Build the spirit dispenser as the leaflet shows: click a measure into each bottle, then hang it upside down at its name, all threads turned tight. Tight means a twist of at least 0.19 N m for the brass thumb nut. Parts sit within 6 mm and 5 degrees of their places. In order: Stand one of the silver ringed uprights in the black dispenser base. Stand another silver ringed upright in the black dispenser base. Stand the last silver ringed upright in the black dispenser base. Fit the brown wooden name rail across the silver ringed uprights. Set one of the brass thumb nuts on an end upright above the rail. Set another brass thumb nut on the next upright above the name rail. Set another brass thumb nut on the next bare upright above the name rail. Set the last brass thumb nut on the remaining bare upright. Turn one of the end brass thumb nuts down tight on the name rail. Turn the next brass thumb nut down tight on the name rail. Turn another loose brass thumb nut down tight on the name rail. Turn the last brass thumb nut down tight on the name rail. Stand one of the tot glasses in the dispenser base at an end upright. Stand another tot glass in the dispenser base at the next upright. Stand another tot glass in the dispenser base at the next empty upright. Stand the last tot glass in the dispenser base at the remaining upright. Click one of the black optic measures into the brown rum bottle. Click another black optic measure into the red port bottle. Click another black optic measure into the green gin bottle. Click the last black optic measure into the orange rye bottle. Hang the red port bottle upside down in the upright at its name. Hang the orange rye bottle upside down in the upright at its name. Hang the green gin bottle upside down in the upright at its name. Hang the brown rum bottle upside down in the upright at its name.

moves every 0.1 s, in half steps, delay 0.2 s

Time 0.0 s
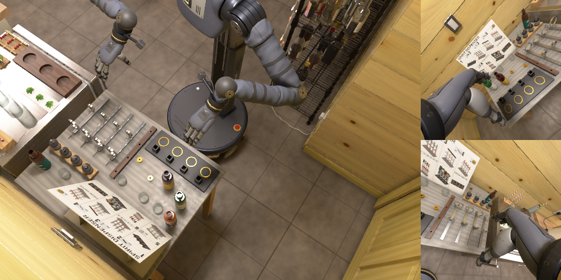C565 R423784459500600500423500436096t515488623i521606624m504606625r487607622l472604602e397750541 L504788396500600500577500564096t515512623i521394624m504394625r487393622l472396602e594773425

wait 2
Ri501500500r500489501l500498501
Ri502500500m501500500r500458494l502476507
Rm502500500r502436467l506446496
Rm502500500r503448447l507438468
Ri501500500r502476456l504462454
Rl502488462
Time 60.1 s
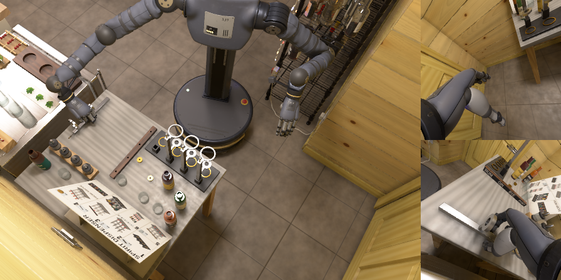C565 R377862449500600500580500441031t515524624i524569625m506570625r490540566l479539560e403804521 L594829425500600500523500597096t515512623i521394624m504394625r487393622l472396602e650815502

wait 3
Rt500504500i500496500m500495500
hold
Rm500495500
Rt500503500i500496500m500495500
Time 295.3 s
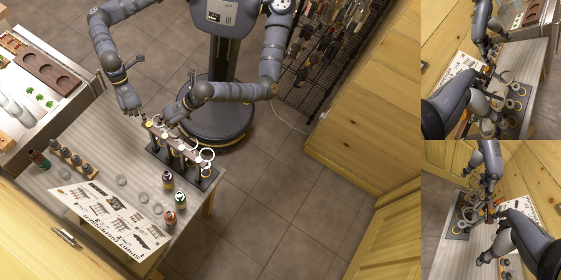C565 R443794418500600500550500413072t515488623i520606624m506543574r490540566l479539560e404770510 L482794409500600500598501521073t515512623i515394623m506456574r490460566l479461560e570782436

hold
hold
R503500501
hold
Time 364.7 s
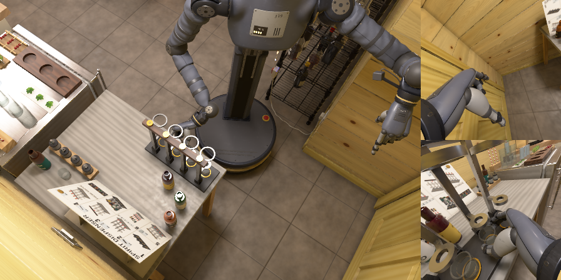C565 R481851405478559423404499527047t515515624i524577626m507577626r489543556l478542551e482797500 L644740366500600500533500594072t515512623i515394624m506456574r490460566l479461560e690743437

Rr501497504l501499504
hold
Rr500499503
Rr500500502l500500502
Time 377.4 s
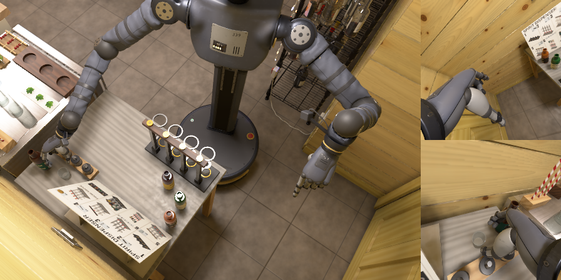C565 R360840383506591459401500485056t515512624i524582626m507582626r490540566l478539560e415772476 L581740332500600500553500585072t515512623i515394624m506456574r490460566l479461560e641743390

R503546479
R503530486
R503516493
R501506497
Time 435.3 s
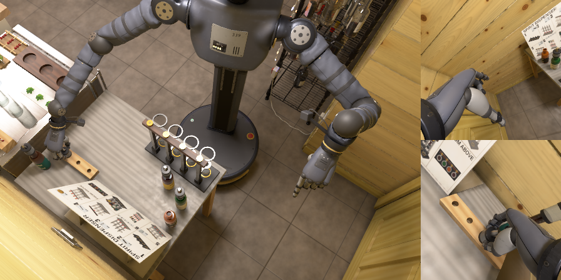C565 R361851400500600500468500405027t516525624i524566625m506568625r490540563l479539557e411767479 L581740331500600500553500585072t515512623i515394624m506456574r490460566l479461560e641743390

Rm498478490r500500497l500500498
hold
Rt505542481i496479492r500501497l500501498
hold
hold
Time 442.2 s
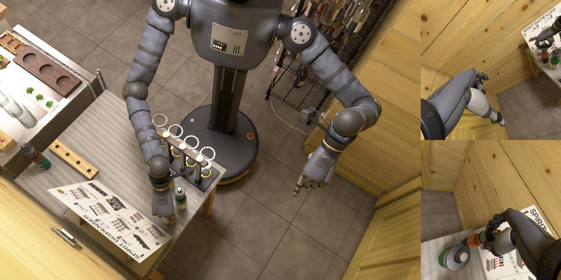C565 R477817325499600498512499401027t515525624i523566625m506568625r490542557l479538554e446771425 L581740332500600500553500585072t515512623i515394624m506456574r490460566l479461560e641743390

hold
R498528504t502523493i499489497m500489496l500500501
R498518504t500501500i500501500m500500501l500500501
R498510501t500499500i500502500m500501500l501500500
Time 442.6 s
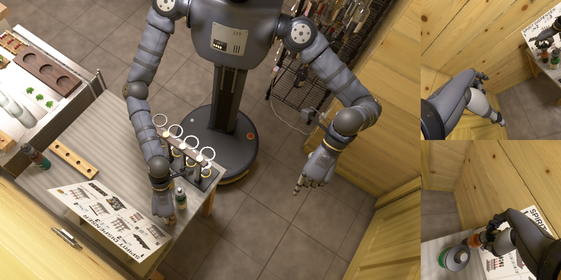C565 R477817325499600498513499401027t515524624i523565625m506567625r490542557l479538554e446771425 L581740332500600500553500585072t515512623i515394624m506456574r490460566l479461560e641743390

R499502503t500498500i500503500m500503500l501500500
Rt500497500i500503500m500503500
Rt500493500i500508500m500508500r500499502l500500501
R498498501t500491500i500510500m500510500l500500503
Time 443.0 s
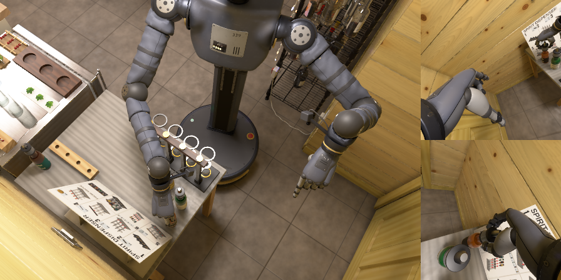C565 R477818325498600500513500401033t515522624i524568625m506570625r490542557l479538554e446771425 L581740331500600500553500585072t515512623i515394624m506456574r490460566l479461560e641743390

R498498501t500494500m500506500r500499506
Rt500498500r500499504
Rl500500502
Rt500501500r500500502
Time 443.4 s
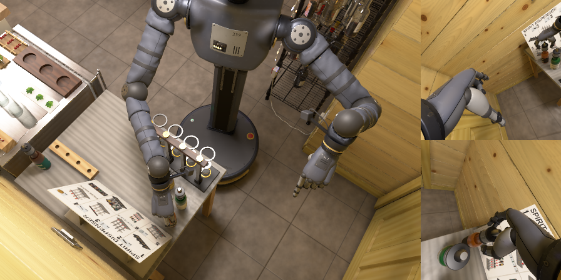C565 R476817326498600500513500401050t515514624i524578625m506579625r490540561l479538557e446771425 L581740331500600500553500585072t515512623i515394624m506456574r490460566l479461560e641743390

hold
Rr500500502l500501501
R500492500r500500502
R500482500r500500502l500501501
R500466500
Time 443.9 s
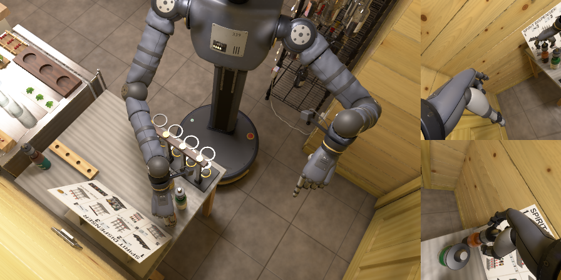C565 R476817326498600500513500401049t515515624i524579625m506579625r490540564l478538559e446771425 L581740331500600500553500585072t515512623i515394624m506456574r490460566l479461560e641743390

R500454500
R500448500
R500452500r500500501
R500464500
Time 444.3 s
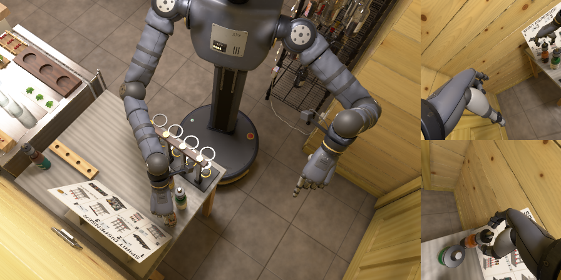C565 R476809326498600500512500401049t515515624i524579625m506579625r490540565l478539559e444769424 L581740331500600500553500585072t515512623i515394624m506456574r490460566l479461560e641743390

R500476500
R500490500
R500496500
hold
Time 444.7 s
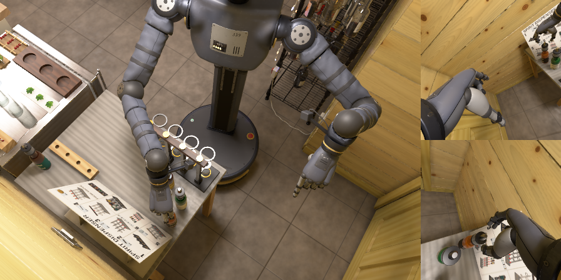C565 R476802326498600500513500401049t515515624i524579625m506579625r490540566l478539559e443767423 L581740331500600500553500585072t515512623i515394624m506456574r490460566l479461560e641743390

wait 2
Rt500499500i500501500
Rt500494501i500508502m500504501r499500504l501499501
Rt500484501i498515501m499513501r499502525l502497513
Rt500478499i498522499m498522500r496527550l499509538
Rt500480498i498519497m498523499r496555550l493540547
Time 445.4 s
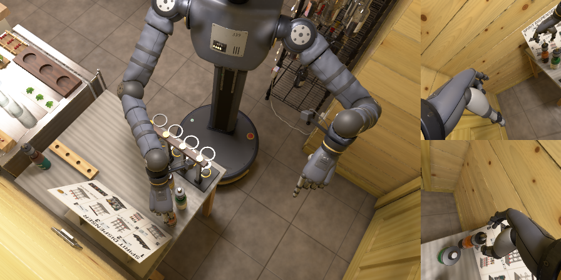C565 R476802326498600500513500401056t515511625i524584626m506581626r490540569l479538560e443767423 L581740331500600500553500585072t515512623i515394624m506456574r490460566l479461560e641743390

Ri499512498r498557530l491567528
Rr501542506l492553507
Rr501520498l499527494
Rl501509495
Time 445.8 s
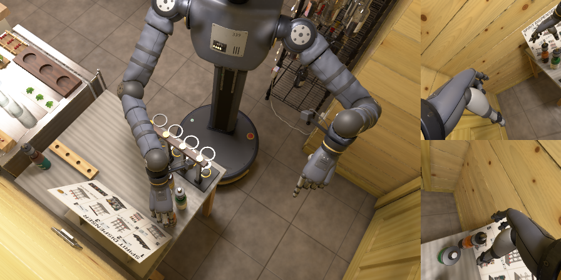C565 R476802326498600500513500401096t515489623i522606624m504605625r487593624l472588609e443767423 L581740331500600500553500585072t515512623i515394624m506456574r490460566l479461560e641743390

Rr500504499
R492502503501500497500t500508501i500492501m500492500r500492500l500492504
R477504505499502491500t500511501i500488501m500488500r500488500l500489505e480500513
R455512512497504481500t500515501i500486501m500488500r500488500l500488504
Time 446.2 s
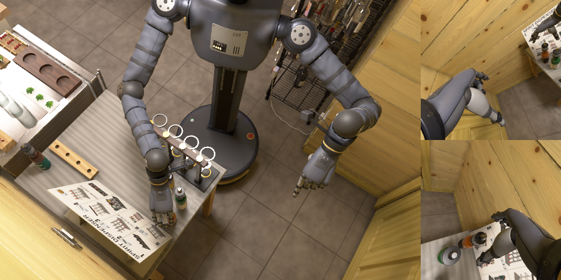C565 R476802326499600500513500401096t515488623i521606624m504606625r487606622l473601604e443767423 L581740331500600500553500585072t515512623i515394624m506456574r490460566l479461560e641743390

R434524523496506467500t500512500i500488500m500488500r500489500
R425538538496508457500t500511500i500489500m500488500r500489500l500496500
R432550553498508452500t501515500m500495500r500493500l500501500
R445560563497510450500t500503500i500498500m500498500r500498500l500499500
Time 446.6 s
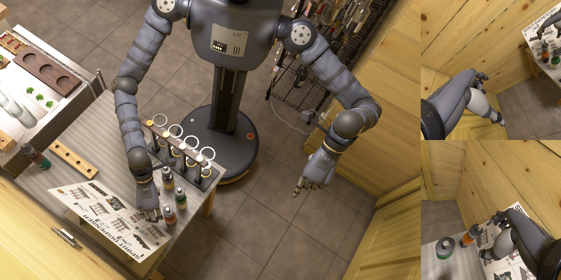C565 R466806329517598498509496400070t515505624i521588626m504590625r487590622l473587609e436769429 L581740331500600500553500585072t515512623i515394624m506456574r490460566l479461560e641743390

R461566570498512452500t500510500i500494500m500496500r500498500
R472568575498510452500t500497500i500499500m500497500
R477570576498510452500t500497500
R480570577499512451500
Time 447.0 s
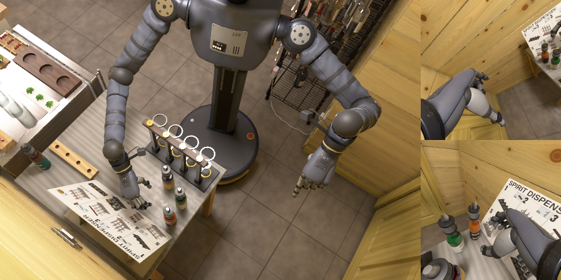C565 R456819343552585493499493400053t515515625i521581625m504584625r487585622l473586609e430778448 L581740331500600500553500585072t515512623i515394624m506456574r490460566l479461560e641743390

R483570577498514449500
R491568575498514449500i500501500
R500566567501512450500
R508554550501510457500
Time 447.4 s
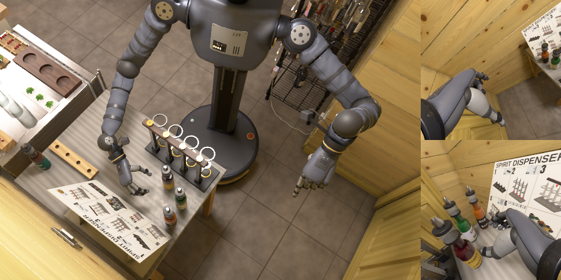C565 R453834360579560485486494401057t515510625i521582625m504583625r487584622l473586609e434788464 L581740331500600500553500585072t515512623i515394624m506456574r490460566l479461560e641743390

R513536527501508471500
R512520511501504483500
hold
R501500502
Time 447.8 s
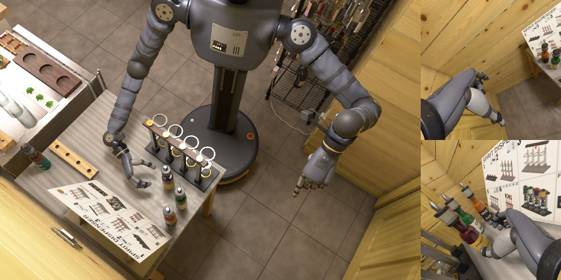C565 R455843369591536479478499402058t515510625i521583625m504583625r487584622l473586609e443794469 L581740331500600500553500585072t515512623i515394624m506456574r490460566l479461560e641743390

hold
hold
hold
R510504496
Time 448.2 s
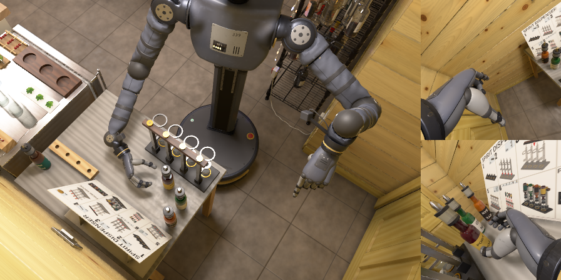C565 R455843370592534479478500402058t515510625i521583625m504583625r487584622l473586609e444794468 L581740331500600500553500585072t515512623i515394624m506456574r490460566l479461560e641743390

R525508494
R542514492
R555520489
R554520487
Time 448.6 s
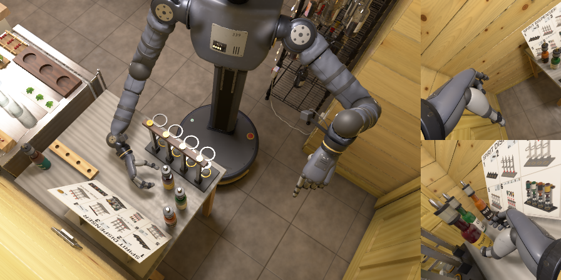C565 R459844369592534479478500402058t515510625i521583625m504583625r487584622l473586609e445794468 L581740331500600500553500585072t515512623i515394624m506456574r490460566l479461560e641743390

R546518490
R532512494
R518506498
R506502498
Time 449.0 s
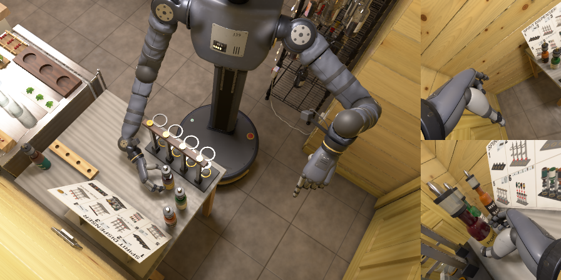C565 R470849366592534479478500402058t515510625i521583625m504583625r487584622l473586609e451797466 L581740331500600500553500585072t515512623i515394624m506456574r490460566l479461560e641743390

hold
R500500500
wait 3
Rt500505500i500495500m500495500r500495500l500495500
hold
Ri500495500m500495500r500495500l500495500
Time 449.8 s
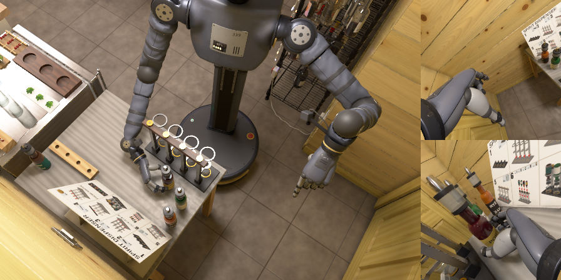C565 R471849366592534479478500402058t515510625i521583625m504583625r487584622l473586609e453797466 L581740331500600500553500585072t515512623i515394624m506456574r490460566l479461560e641743390

Rt500504500i500495500m500495500r500495500l500495500
Rt500504500i500495500m500495500r500495500l500495500
Rt500504500i500499500m500498500r500495500l500495500
Rt500505499i500497499m500498499r500495500l500496500
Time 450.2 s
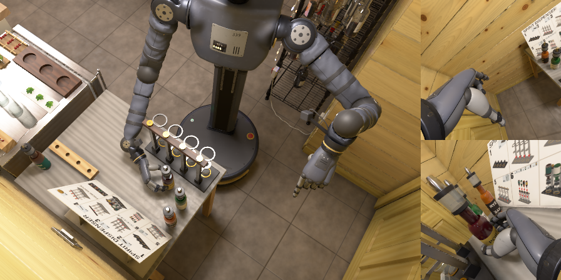C565 R471849366592534479478500402047t515515625i521578625m504578625r487578622l473579609e453797466 L581740331500600500553500585072t515512623i515394624m506456574r490460566l479461560e641743390

Rt501519496i499490498m500495498
Rt502532491i499482496m500491497r500496499
Rt503536489i499481496m500490498r500494499
Rt503536488i499480495m500489497l500499500
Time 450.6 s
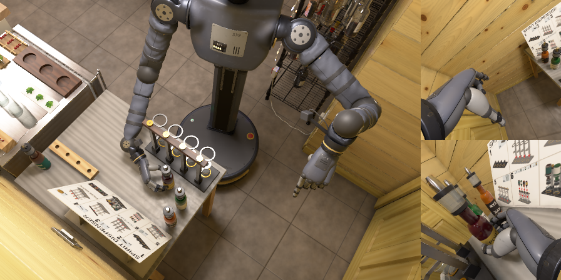C565 R471849366592534479478500402043t515517624i521576625m504576625r487573622l472574609e453797466 L581740331500600500553500585072t515512623i515394624m506456574r490460566l479461560e641743390

Rm500488497l500498500
Ri500479495
hold
hold
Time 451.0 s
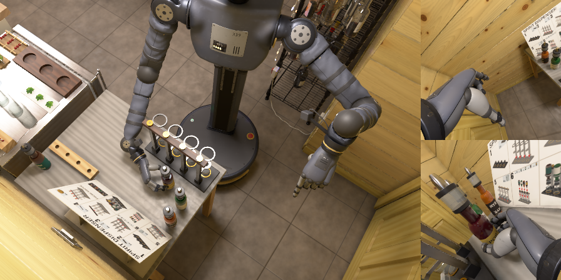C565 R471849366592534479478500402041t516519624i520575625m504575625r487573622l472572609e453797466 L581740331500600500553500585072t515512623i515394624m506456574r490460566l479461560e641743390

hold
R499490498
R499476498502500499500
R497450499507502496500t501535488r501494498e473496532
R494426499513506494500e458490546
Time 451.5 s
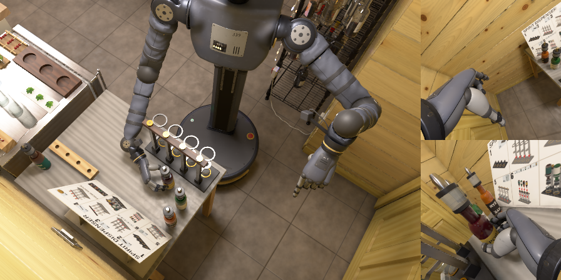C565 R471849366592534479478500402041t516519624i521575625m504575625r487573622l472571609e453797466 L581740331500600500553500585072t515512623i515394624m506456574r490460566l479461560e641743390

R488408500519512488500e446482549
R486400500526516481500
R483398504533518477500
R478396507535518473500
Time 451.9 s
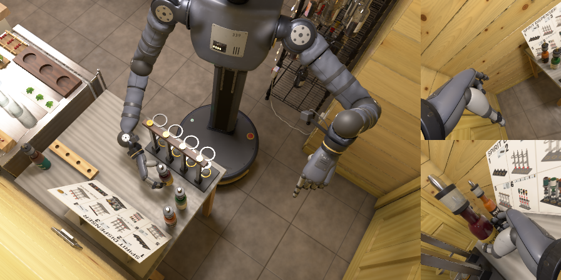C565 R470834366592532478473510404041t515519624i521575625m504575625r487573621l472571609e444795475 L581740331500600500553500585072t515512623i515394624m506456574r490460566l479461560e641743390

R475398513537518469500
R475398521540518465500
R476402529542518461500
R475406535544518460500
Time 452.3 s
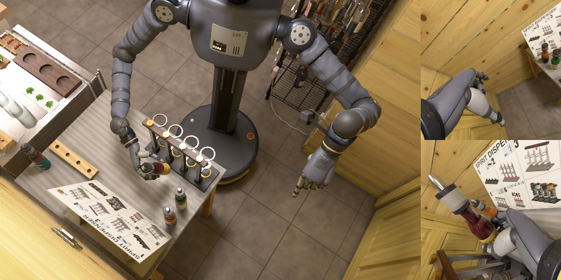C565 R465812367594521472465540415041t515519624i521575625m504575625r487573621l472571609e427785482 L581740331500600500553500585072t515512623i515394624m506456574r490460566l479461560e641743390

R476414541544518458500
R477418546544516458500
R479426549543514456500
R481430552543514456500
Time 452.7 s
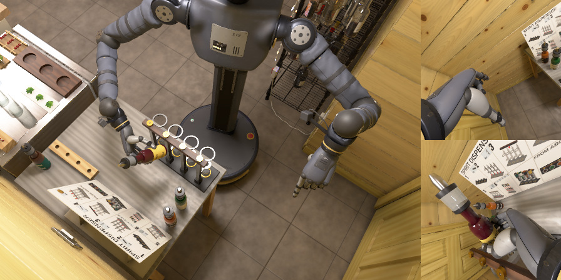C565 R460791374593504463472574439041t515519624i521575625m504575625r487573621l472571609e415771488 L581740331500600500553500585072t515512623i515394624m506456574r490460566l479461560e641743390

R483436556542514454500
R485442559542514454500
R488448560539512454500
R491452560538512452500
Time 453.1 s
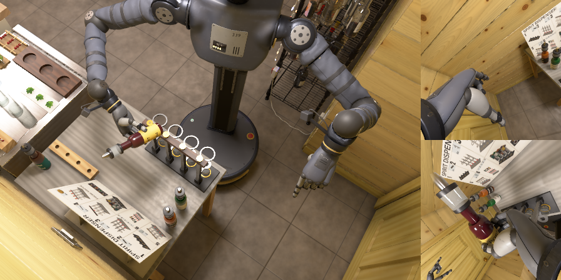C565 R455775386586489451496595470041t516519624i521575625m504576625r487573621l472571609e407757498 L581740331500600500553500585072t515512623i515394624m506456574r490460566l479461560e641743390

R493456559537514450500
R497460559535514451500
R499466558533514451500t500535489r501495499
R500472557531516447500
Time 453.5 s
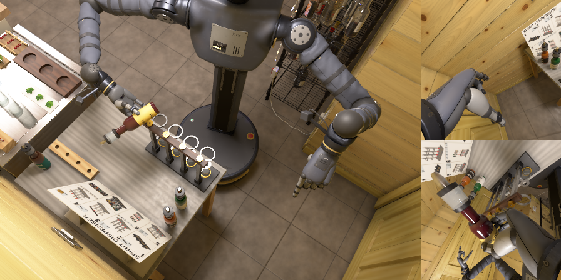C565 R453764398574477437529596499041t516520624i521576625m504576625r487573621l472571609e405744509 L581740331500600500553500585072t515512623i515394624m506456574r490460566l479461560e641743390

R504478554529518446500
R507482552528518447500e568546566
R513488546523518447500e577552562
R519496540521520447500
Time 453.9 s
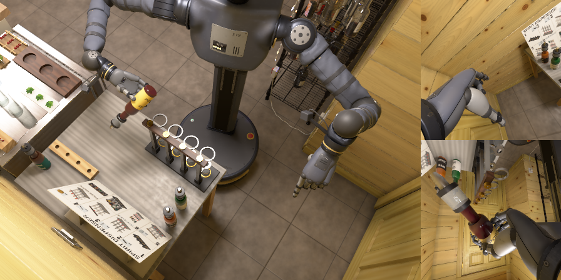C565 R453758410555469422564575516041t516519624i521576625m504576625r488573621l472571609e415750524 L581740331500600500553500585072t515512623i515394624m506456574r490460566l479461560e641743390

R527504531517522444500t499535488
R533510522514522444500
R541522509509520447500
R547530496503520453500
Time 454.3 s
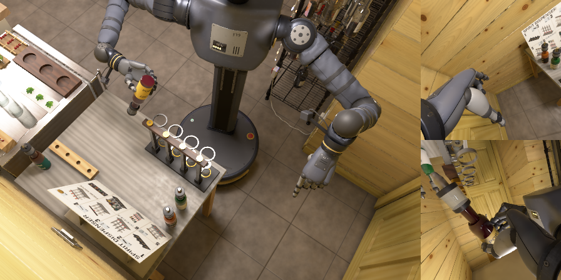C565 R456757419528466410591539513041t516519624i522575625m504575625r488573621l472571609e433759537 L581740331500600500553500585072t515512623i515394624m506456574r490460566l479461560e641743390

R542528488502516466500
R530520488502508480500
R515510493499502491500
R503504498499500498500
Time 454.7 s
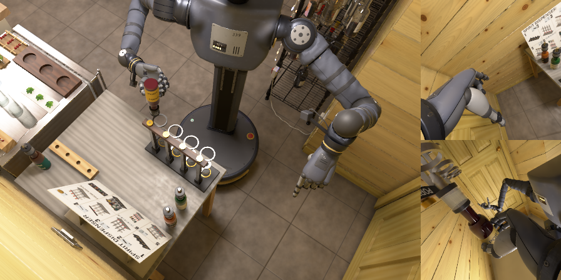C565 R464762418501465406600504500041t516519624i522575625m504575625r488573621l472571609e449767542 L581740331500600500553500585072t515512623i515394624m506456574r490460566l479461560e641743390

hold
hold
hold
Rt498535488m501488497
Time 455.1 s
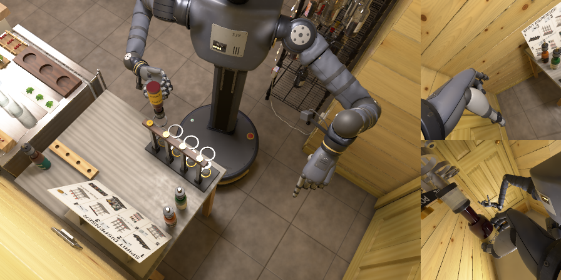C565 R466764417498465407600500498041t516519624i522575625m504575625r488573621l472571609e451769541 L580740331500600500553500585072t515512623i515394624m506456574r490460566l479461560e641743390

hold
hold
R500504500498502501500
R500514500498502504500
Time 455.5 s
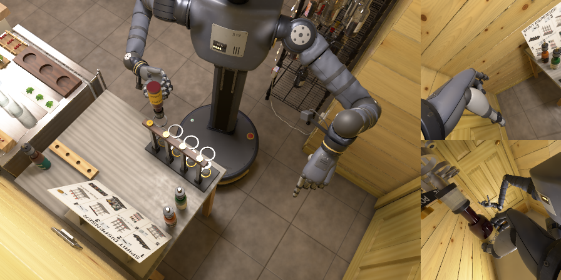C565 R466764417499465406600501498041t515519624i522575625m505576625r488573621l472571609e451769541 L581740331500600500553500585072t515512623i515394624m506456574r490460566l479461560e641743390

R502536499498502504500
R501556497498502504500
R499572498
R500580500
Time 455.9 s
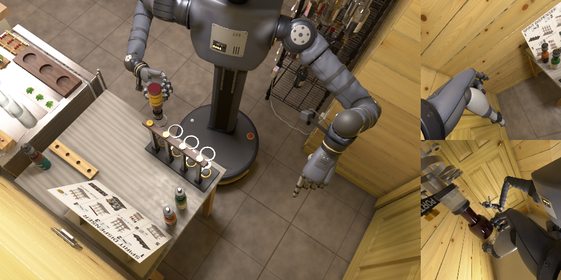C565 R466768417498463407600502497041t515519624i522575625m505576625r488573621l472571609e453771541 L581740331500600500553500585072t515512623i515394624m506456574r490460566l479461560e641743390

R500578500
R499566498
R500546500
R500526500t501535489r500495499
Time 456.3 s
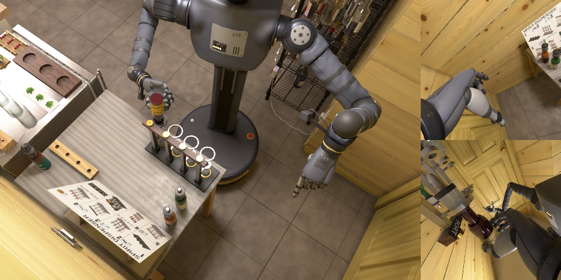C565 R466785417498463407600503497041t515519624i522575625m505576625r488573621l472571609e458777537 L581740331500600500553500585072t515512623i515394624m506456574r490460566l479461560e641743390

hold
R502500499
hold
hold
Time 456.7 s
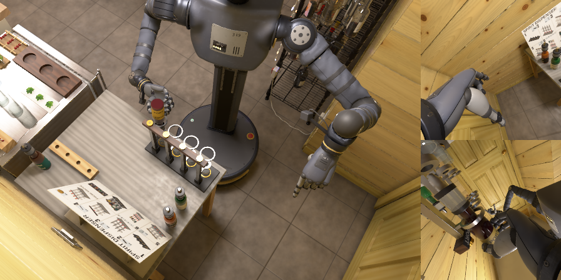C565 R466792417498463407600503497041t515519624i522575625m505576625r488573621l472571609e459779535 L581740331500600500553500585072t515512623i515394624m506456574r490460566l479461560e641743390

hold
R500502500499500498500
R501506502500498496500
hold
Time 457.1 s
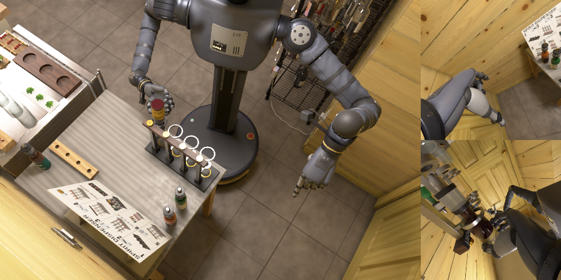C565 R466792417498463407600503497041t515519624i522575625m505576625r488573621l472571609e459779535 L581740331500600500553500585072t515512623i515394624m506456574r490460566l479461560e641743390

R500500500499500498500
R500506500
R500516500
R500522500
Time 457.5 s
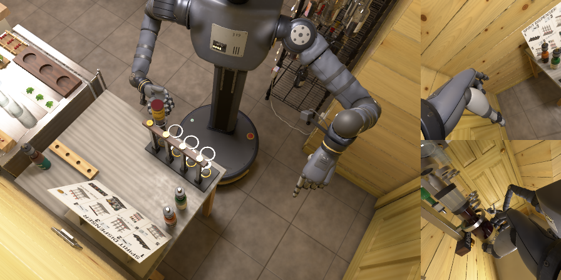C565 R466794417498462407600501497041t515519624i522575625m505576625r488573621l472571609e459780535 L581740331500600500553500585072t515512623i515394624m506456574r490460566l479461560e641743390

R500524500
R500522500
R502516499
R502508499
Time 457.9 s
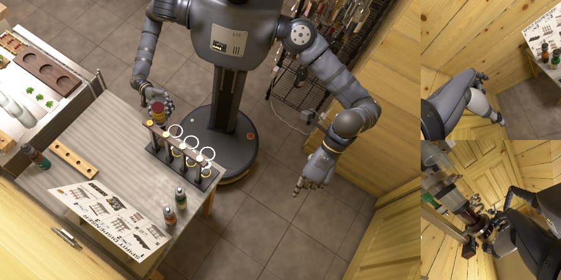C565 R466799417498462407600501497041t515519624i522575625m505576625r488573621l472571609e460782533 L581740331500600500553500585072t515512623i515394624m506456574r490460566l479461560e641743390

hold
hold
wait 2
Rt501518496i499489498m500494499r500497500
Rt501500500i500499500m500499500r500499500
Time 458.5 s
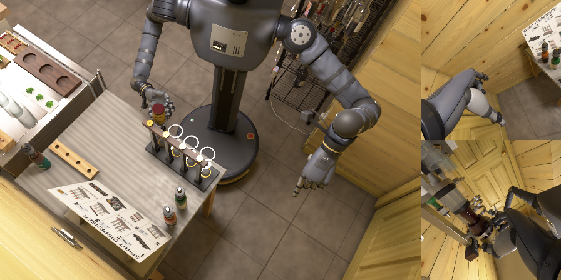C565 R466801417498462407600501497041t515519624i522575625m505576625r488573621l472571609e460783532 L581740331500600500553500585072t515512623i515394624m506456574r490460566l479461560e641743390

Rt500499500i500501500m500501500r500502500l500502500
Rt499498500i500503500m500503500r500504500l500503500
Rt499498500i500504500m500505500r500505500l500505500
Rt499492500i500508500m500508500r500508500l500512500
